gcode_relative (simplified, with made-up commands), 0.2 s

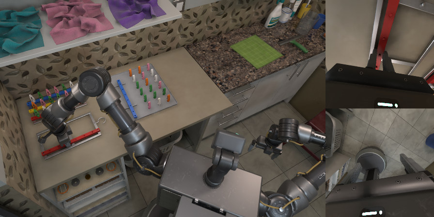R 387 -244 882, 0 0 -100, 0 -100 0, 110. L 73 701 886, 0 0 -100, 64 77 0, 17. Base. Camera -297 114 1977, 56 16 -81, 34 -94 6

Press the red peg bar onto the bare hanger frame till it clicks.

T2 G91 G1 X0.0 Y0.0 Z0.0 A0.0 B0.0 C0.0 S29.8
